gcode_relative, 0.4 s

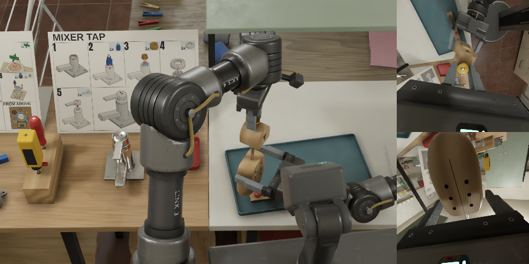R 475 37 188, 58 81 -1, -81 58 0, 100. L 473 35 351, 0 0 -100, -88 47 0, 26. Base. Camera -462 226 1409, 65 -5 -76, -10 -99 -3

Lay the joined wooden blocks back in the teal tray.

T1 G91 G1 X-1.3 Y-1.9 Z29.5
T2 G91 G1 X0.0 Y0.0 Z0.0 A0.0 B0.0 C0.0 S0.2
